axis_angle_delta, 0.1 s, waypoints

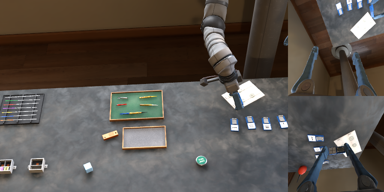R 614 -210 66, -10 29 -95, -97 -24 3, 58. L 490 40 236, 0 0 -100, -38 -92 0, 124. Camera 1734 -422 1382, -65 -9 -76, -7 100 -6

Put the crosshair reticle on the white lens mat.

right position: -1.1 1.6 -2.0; rotation: 0.99 0.11 0.06 10.8; gripper: 5.4
